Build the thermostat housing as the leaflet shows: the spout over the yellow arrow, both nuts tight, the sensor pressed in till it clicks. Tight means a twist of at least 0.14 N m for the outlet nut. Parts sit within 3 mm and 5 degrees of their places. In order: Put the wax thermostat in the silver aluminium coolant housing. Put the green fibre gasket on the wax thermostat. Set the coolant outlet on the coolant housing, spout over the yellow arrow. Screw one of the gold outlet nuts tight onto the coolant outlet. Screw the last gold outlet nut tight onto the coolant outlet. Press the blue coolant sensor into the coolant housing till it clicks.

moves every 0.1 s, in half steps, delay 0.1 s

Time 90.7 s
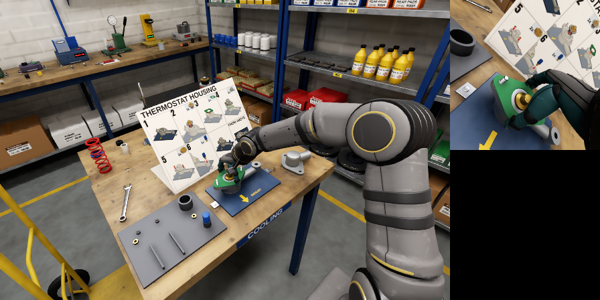C536 R499634397498600498440500580075t512496604i518583605m503584605e560548325

Rt500499500i500501500m500501500
Rt500499500i500502500m500502500
Rt500498500i500502500m500503500
Rt500497500i500502500m500503500
Rt500494499i500503499m500504500
hold
Rt501498499
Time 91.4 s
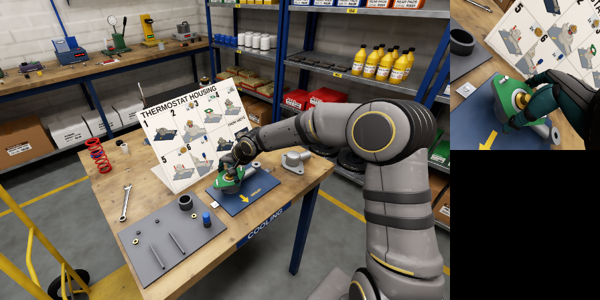C536 R499634397499600498440501580080t512491604i518587605m503589605e560548325

Ri500503499
hold
R501498503
hold
hold
R500492500t500510502i500495501m500494500
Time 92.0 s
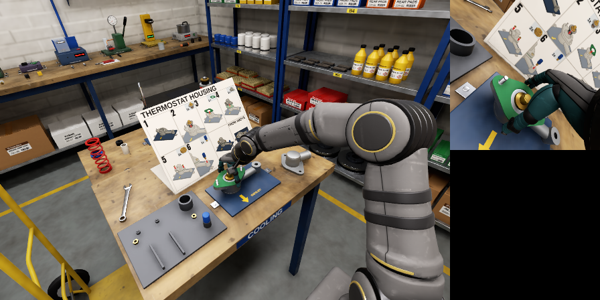C536 R499634397499600498440501580080t513489603i518588605m503590605e560548325

R502482501i500495501m500489500
R516468508500498500500i500496500m500495500
R541460521500494500500t500501500i500504499m500495500
R574458536500490500500t500503500i500503499m500499500
R603462550502484501500t500505500i500502499
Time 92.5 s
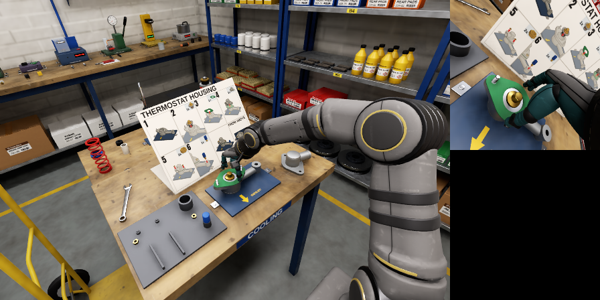C536 R501630398499600498439501579070t513498605i517581607m503582605e563548324

R625468560502480501500t499502500i500501499m500498500
R636472565502478501500i500497500
R641478568501478498500i500496500e593552524
R641486568501478498500i500497500
R639494567501478498500t500499500i500497500
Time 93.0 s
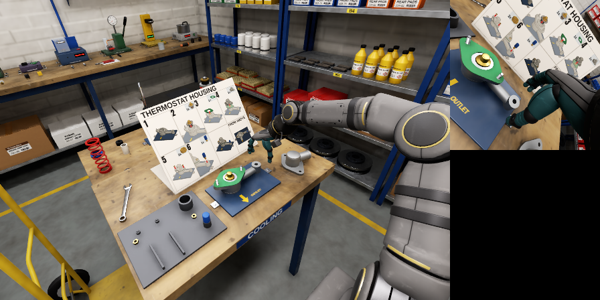C536 R529622411499600499428500569066t512501605i517580606m503579605e581553327

R634502564501480498500i500499500
R621510556501482498500
R598518546501486498500
R569524533
R541526521
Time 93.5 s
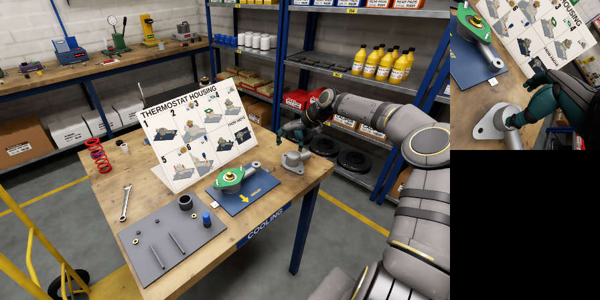C536 R555624423500600500419500559066t512500605i517579606m503579605e592567334

R520522510
hold
hold
hold
hold
hold
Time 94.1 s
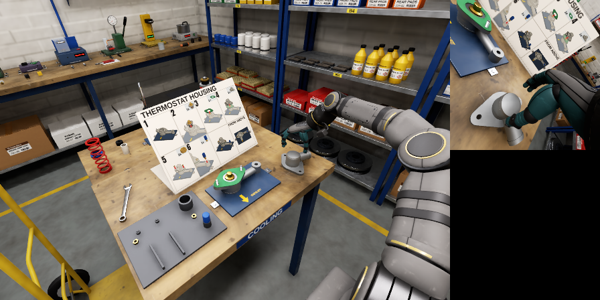C536 R559627425500600500419500558066t512500605i517579606m503579605e594571336

hold
hold
hold
R497500501
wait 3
R500510500
R500522500
R500540500
R500550500
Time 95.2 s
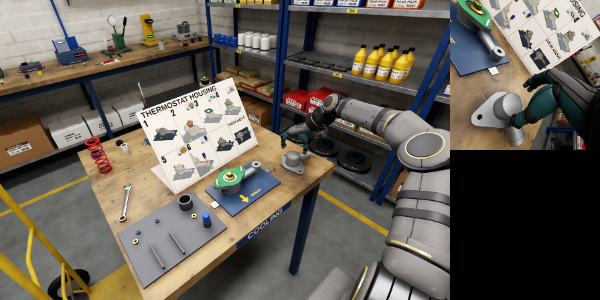C536 R559629425500600500419500558066t512500605i517579606m503579605e594572336

R500548500
R500536500
R497520501
R497510501
hold
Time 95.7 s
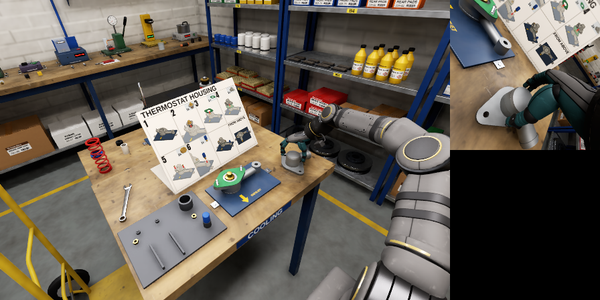C536 R559637425500600500419500558066t512500605i517579606m503579605e595575337

R500500500
Rt500502500i500499500m500497500
Rt500508500i500493500m500492500
Rt500512500i500489500m500488500
Rt500511500i500490500m500488500
Rt500511500i500490500m500488500
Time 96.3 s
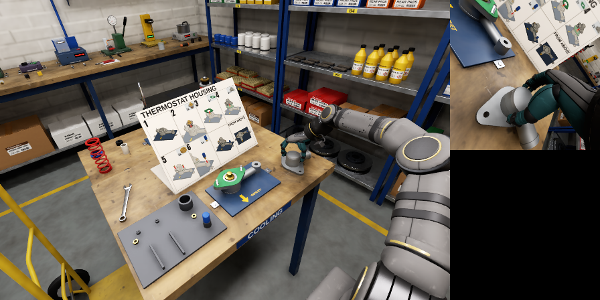C536 R559638425500600500419500558053t512506605i517573606m503571605e595575337

Rt500499500i500499500m500499500
Rt501513499i500494499m501496499
Rt502527494i500486497m501492497
Rt503536490i500479495m501488496
hold
Rt503536489i499476494m500485496
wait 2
Rt503529493i499481496m501487497
Rt502526494i499483497m501488498
R498492499
R498478499
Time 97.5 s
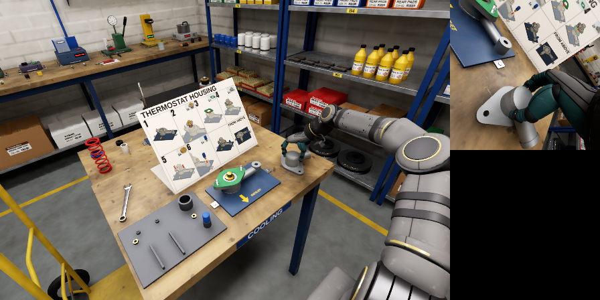C536 R559638425500600500419500558044t512511605i518567605m504567606e595575337

R482456491500508500500
R456434480500522500500
R420422465500542500500t503530492i499481496m500487496
R394424451500560500500t503533491i499478495m500486496e433384437
R379434442500574500500t504536489i499476494m500485495e394378428
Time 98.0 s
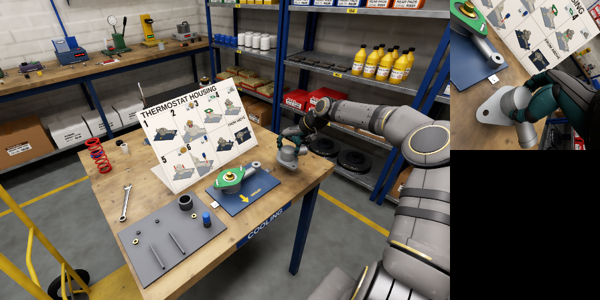C536 R551627422500600500428500570044t513511605i518567605m503567606e592566333

R372446437500580500500
R369450438500584500500m501485496
R369452438499586502500
R368456440501586503500
R368464440502586501500
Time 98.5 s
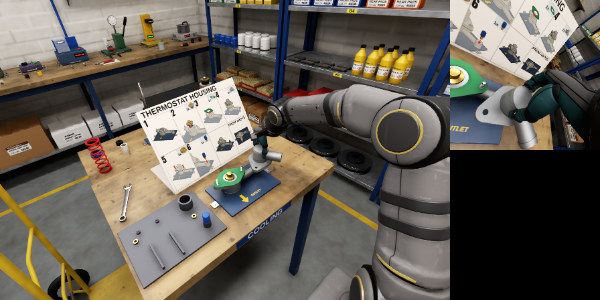C536 R524617409500600499479501598043t514511605i519567605m503566605e565544318

R378478443503576499500
R392494450501562498500
R422510463501542498500
R452522480
R479520492
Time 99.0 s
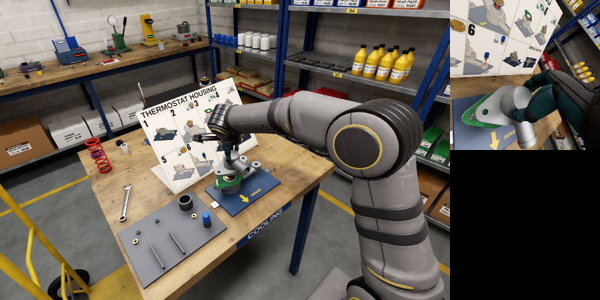C536 R501614398500600500525501597043t514511605i519567605m503566605e549544316

R494512499
R500504500
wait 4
R502498501
Rt502536489
hold
R502498501
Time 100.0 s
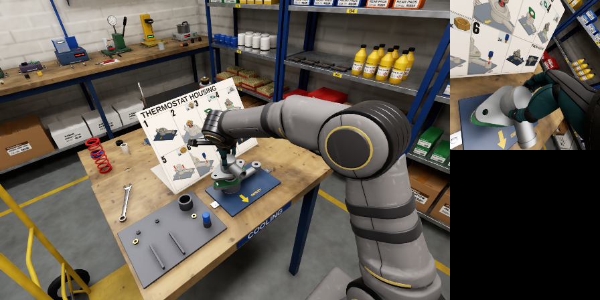C536 R499617397500600500527500596043t514511605i519567605m503566605e547546317

hold
hold
R502504501499500497500
R502508501499498494500
R502510501
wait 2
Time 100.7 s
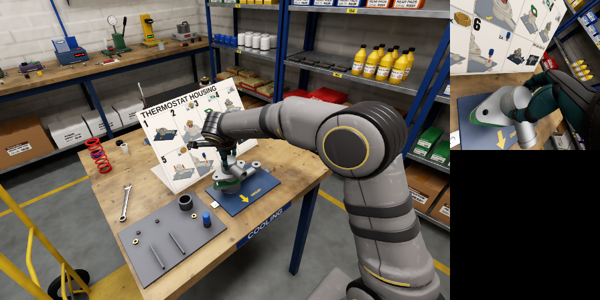C536 R500618398502600499526500597043t514511605i519567605m503566605e546546318

R500498500498500499500
R500498500
hold
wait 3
R501502498
R501506498
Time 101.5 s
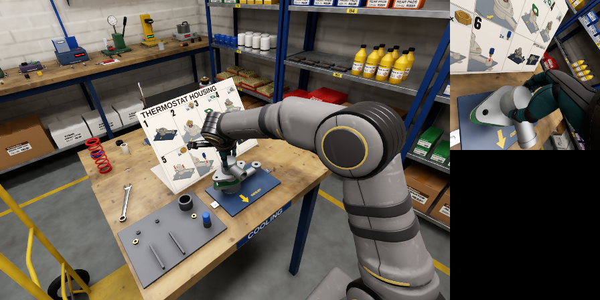C536 R500618397503600498526501597043t514511605i519567605m503566605e546546318

R500508500
R500510500e504502509
R500510500
R502510501
R502510501
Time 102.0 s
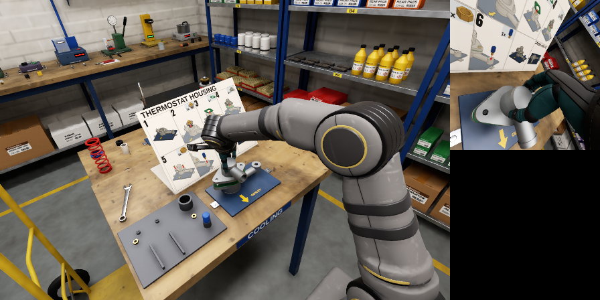C536 R499620397503600498526501597043t513511605i519567605m503566605e546547319

R500510500
R500510500
R500510500
R500508500
hold
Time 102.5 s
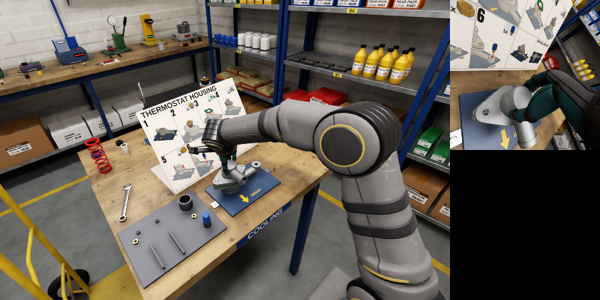C536 R500623397503600498526501597043t513511605i519567605m503566605e546547320

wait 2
R502500501t500519496i499488498m501492498
Rt500499500i500499500m500499500
Ri500501500m500501500
Rt500499500i500502500m500502500
Rt500499500i500502500m500502500
Rt500499500i500503500m500503500
Rt500492500i500508500m500508500
Ri499509500m500509500
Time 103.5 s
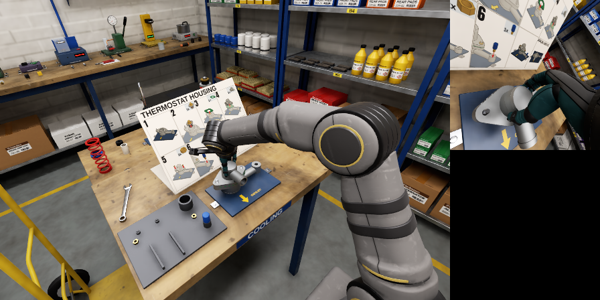C536 R500624397503600498526501597051t514507605i519571605m504570606e546547320

Rt499494500i499506500
Rt499499500i499502500
hold
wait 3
R500490500
R500476500
